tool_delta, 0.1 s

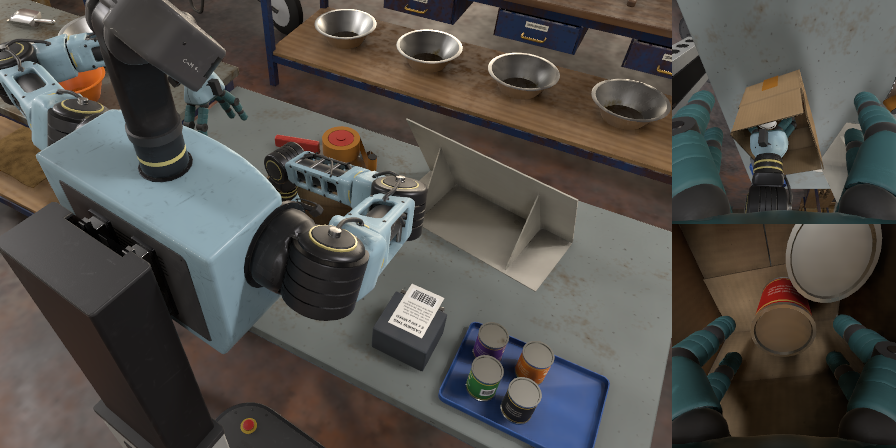R -142 962 877, -15 99 6, -33 1 -95, 80, tips 19 -48 131, 19 49 131, -19 48 131, -19 -48 131. L -266 757 992, 18 98 -11, 51 0 86, 112, tips 19 66 131, 19 -66 131, -19 -66 131, -19 67 131. Base. Camera 1839, -1 73 68, 100 1 0

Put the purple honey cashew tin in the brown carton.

R512494438500500500501t500500500i500500500m500500500r500500500 L500500500500500500499t500500500i500500500m500500500r500500500 B500500500
